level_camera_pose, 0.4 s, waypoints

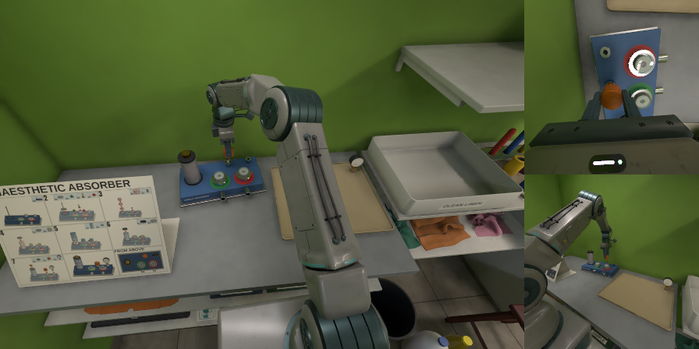R -125 592 672, -1 100 -1, 21 -1 -98, 37. Base. Camera 723, 0 73 68, 100 0 0
R469648418499600499521499402037 B500500500

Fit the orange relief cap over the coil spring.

R467651419499600500523500403027
